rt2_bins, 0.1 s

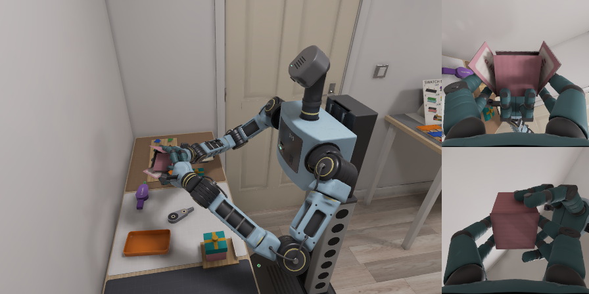R 579 0 312, 58 70 41, -73 67 -12, 54, tips 19 -36 130, 19 35 131, -19 35 131, -19 -36 131. L 571 16 309, 50 -87 -1, -35 -21 91, 81, tips 19 49 131, 19 -48 131, -19 -48 131, -19 48 131. Base. Camera 522 814 841, -15 -84 -52, -98 18 -1

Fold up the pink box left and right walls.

0 129 127 127 129 131 125 165 128 128 128 128 128 128 128 128 128 128 128 128 132 129 129 129 132 125 73 128 128 128 128 128 128 128 128 128 128 128 128 128 128 128
